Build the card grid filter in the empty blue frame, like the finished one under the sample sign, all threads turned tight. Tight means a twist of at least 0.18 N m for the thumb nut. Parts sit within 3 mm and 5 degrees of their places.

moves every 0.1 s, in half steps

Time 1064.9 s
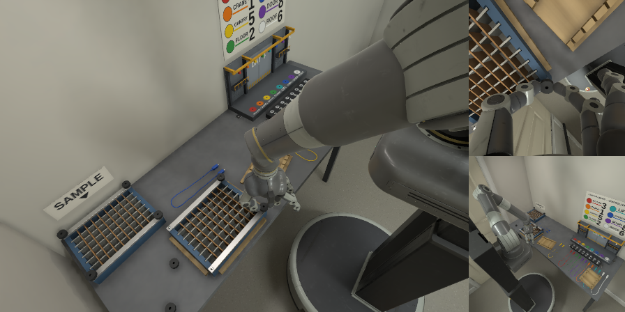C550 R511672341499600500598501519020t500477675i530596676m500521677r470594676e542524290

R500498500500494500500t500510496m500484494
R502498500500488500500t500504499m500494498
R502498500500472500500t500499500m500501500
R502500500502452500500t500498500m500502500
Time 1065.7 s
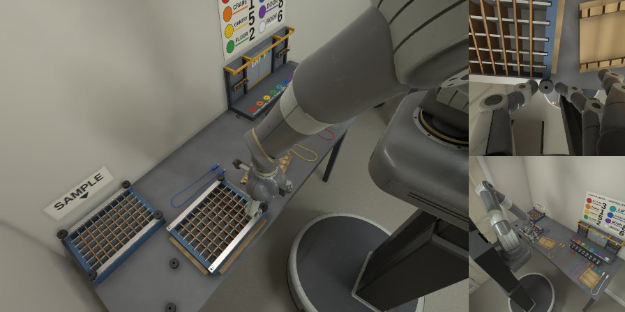C550 R511672342499600500556500583029t500472676i530596676m500525678r470594676e541519298

R500498500500396498500i500513493m500501500r500514493
R500500500500396500500i500515492m500501500r500516492e493482541
R498500500500396500500t500499500i500515492r500517490
R500500500500396500500i500513492m500501500r500514490
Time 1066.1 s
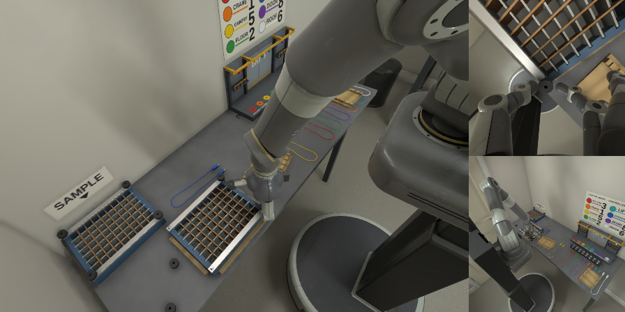C550 R511672342500600500478500598031t500472676i530609668m500526678r470609669e539514308

R500500500500396500500i500512492r500512491
R500500502500398500500i500510492r500510493
R500498500500398500500i500507494r500507495
R500498500500398498500
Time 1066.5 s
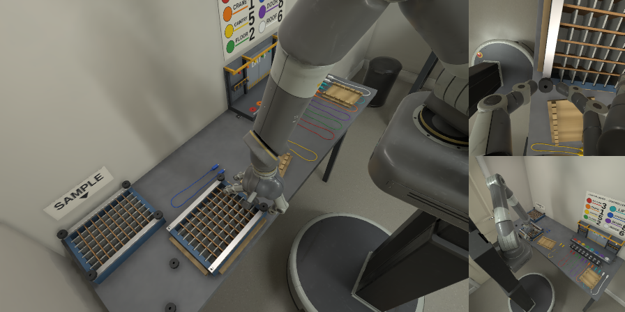C550 R511672342499600500414499551032t500471676i530622660m500527678r470623659e537510320

R500500498500398498500r500501499
R500500498500398500500i500502498r500501499
R500500500500396500500e497494536
R502500500500396500500i500501499
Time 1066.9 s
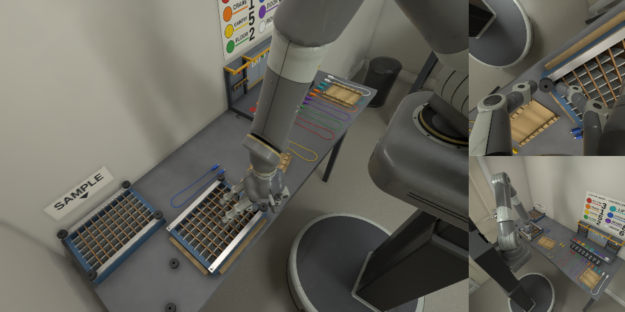C550 R511672341500600500404500472032t500471676i530624657m500527678r470623659e537508330

R502500498500398500500
R502500500500400500500
R500500500500398500500
R502500500500398500500r500502498
